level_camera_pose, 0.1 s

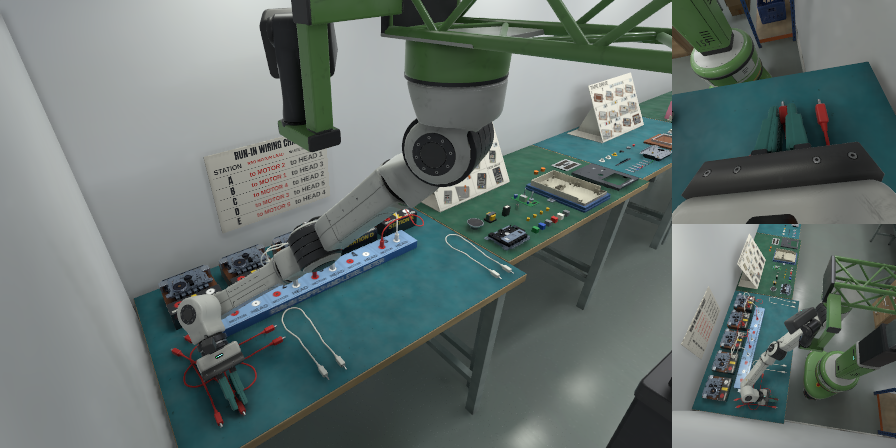R -261 792 532, 45 62 -65, -82 0 -57, 12. Base. Camera 812, -3 53 85, 100 5 0
R435698383545562435418500443012 B500500500

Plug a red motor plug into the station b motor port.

R437697380545561435418500443000
